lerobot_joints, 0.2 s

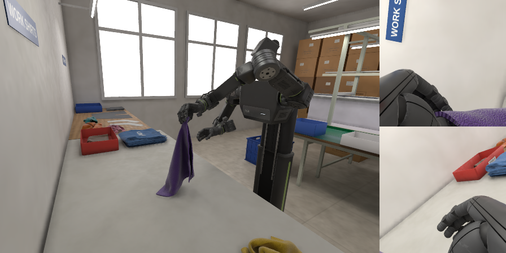R joints 0 34 -54 138 -49 -81 145, 415 -108 201, 82 47 -34, 50 -87 0, 40, tips 12 13 105, 18 66 106, 3 65 105, -11 66 102, -24 68 92. L joints 118 4 -129 99 40 -81 88, 619 37 338, 54 52 -67, -84 27 -46, 0, tips 14 -35 103, 17 -47 104, 3 -48 104, -10 -43 102, -23 -45 92. Torso joints 791. Base. Camera 988 724 514, -49 -84 -24, -87 50 3
{"right_j1.pos": 0.4, "right_j2.pos": 33.9, "right_j3.pos": -53.7, "right_j4.pos": 137.9, "right_j5.pos": -49.2, "right_j6.pos": -80.8, "right_j7.pos": 145.2, "right_grip.pos": 49, "right_thumb_x.pos": 12.5, "right_thumb_y.pos": 13.3, "right_thumb_z.pos": 104.7, "right_index_x.pos": 17.5, "right_index_y.pos": 65.9, "right_index_z.pos": 105.6, "right_middle_x.pos": 3.4, "right_middle_y.pos": 65.5, "right_middle_z.pos": 105.4, "right_ring_x.pos": -10.5, "right_ring_y.pos": 66.1, "right_ring_z.pos": 102.1, "right_little_x.pos": -23.5, "right_little_y.pos": 67.6, "right_little_z.pos": 91.8, "left_j1.pos": 118.3, "left_j2.pos": 4.3, "left_j3.pos": -129.2, "left_j4.pos": 98.6, "left_j5.pos": 40.2, "left_j6.pos": -80.8, "left_j7.pos": 88.5, "left_grip.pos": 0, "left_thumb_x.pos": 13.6, "left_thumb_y.pos": -34.9, "left_thumb_z.pos": 103.1, "left_index_x.pos": 17.0, "left_index_y.pos": -47.1, "left_index_z.pos": 104.5, "left_middle_x.pos": 3.1, "left_middle_y.pos": -48.4, "left_middle_z.pos": 104.1, "left_ring_x.pos": -10.5, "left_ring_y.pos": -43.4, "left_ring_z.pos": 102.2, "left_little_x.pos": -23.3, "left_little_y.pos": -45.1, "left_little_z.pos": 91.6, "t1.pos": 791.4, "forward.pos": 0.0, "left.pos": 0.0, "turn_left.pos": 0.0}

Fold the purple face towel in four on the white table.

{"right_j1.pos": 0.4, "right_j2.pos": 33.9, "right_j3.pos": -53.7, "right_j4.pos": 137.8, "right_j5.pos": -49.2, "right_j6.pos": -80.7, "right_j7.pos": 145.3, "right_grip.pos": 49, "right_thumb_x.pos": 12.6, "right_thumb_y.pos": 13.1, "right_thumb_z.pos": 104.7, "right_index_x.pos": 17.5, "right_index_y.pos": 66.0, "right_index_z.pos": 105.6, "right_middle_x.pos": 3.4, "right_middle_y.pos": 65.5, "right_middle_z.pos": 105.4, "right_ring_x.pos": -10.5, "right_ring_y.pos": 66.3, "right_ring_z.pos": 102.1, "right_little_x.pos": -23.5, "right_little_y.pos": 67.8, "right_little_z.pos": 91.8, "left_j1.pos": 119.6, "left_j2.pos": 3.6, "left_j3.pos": -132.3, "left_j4.pos": 103.2, "left_j5.pos": 40.4, "left_j6.pos": -82.1, "left_j7.pos": 95.2, "left_grip.pos": 0, "left_thumb_x.pos": 14.9, "left_thumb_y.pos": -50.3, "left_thumb_z.pos": 95.9, "left_index_x.pos": 16.6, "left_index_y.pos": -38.2, "left_index_z.pos": 101.3, "left_middle_x.pos": 3.5, "left_middle_y.pos": -45.1, "left_middle_z.pos": 103.1, "left_ring_x.pos": -10.5, "left_ring_y.pos": -44.0, "left_ring_z.pos": 102.2, "left_little_x.pos": -23.2, "left_little_y.pos": -45.4, "left_little_z.pos": 91.6, "t1.pos": 791.9, "forward.pos": 0.2, "left.pos": 0.1, "turn_left.pos": 0.0}
